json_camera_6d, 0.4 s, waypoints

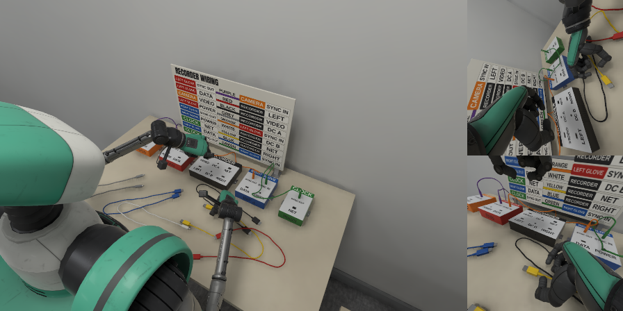R -73 199 1057, -45 50 74, 36 -66 66, 14, tips 17 26 106, 18 68 107, 7 43 74, -10 40 66, -21 39 60. L -125 5 1039, 5 29 96, -99 -8 8, 9, tips 18 -30 106, 18 -65 108, 6 -43 74, -10 -40 66, -21 -39 60. Base. Camera 917, -1 -71 -70
{"right": {"position": [-0.073, 0.199, 1.057], "rotation": [-0.817, -0.566, -0.114, 0.363, -0.657, 0.660], "gripper": 0.014, "thumb": [0.017, 0.026, 0.106], "index": [0.018, 0.068, 0.107], "middle": [0.007, 0.043, 0.074], "ring": [-0.010, 0.040, 0.066], "little": [-0.021, 0.039, 0.060]}, "left": {"position": [-0.125, 0.005, 1.039], "rotation": [-0.100, 0.954, -0.283, -0.994, -0.080, 0.080], "gripper": 0.009, "thumb": [0.018, -0.030, 0.106], "index": [0.018, -0.065, 0.108], "middle": [0.006, -0.043, 0.074], "ring": [-0.010, -0.040, 0.066], "little": [-0.021, -0.039, 0.060]}, "base": [0.000, 0.000, 0.000]}

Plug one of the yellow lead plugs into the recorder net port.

{"right": {"position": [-0.091, 0.209, 1.080], "rotation": [-0.817, -0.565, -0.113, 0.363, -0.657, 0.660], "gripper": 0.014, "thumb": [0.017, 0.026, 0.106], "index": [0.018, 0.068, 0.107], "middle": [0.007, 0.043, 0.074], "ring": [-0.010, 0.040, 0.066], "little": [-0.021, 0.039, 0.060]}, "left": {"position": [-0.125, 0.005, 1.039], "rotation": [-0.100, 0.954, -0.284, -0.994, -0.080, 0.080], "gripper": 0.009, "thumb": [0.018, -0.030, 0.106], "index": [0.018, -0.064, 0.107], "middle": [0.006, -0.043, 0.075], "ring": [-0.010, -0.040, 0.065], "little": [-0.021, -0.039, 0.059]}, "base": [0.000, 0.000, 0.000]}
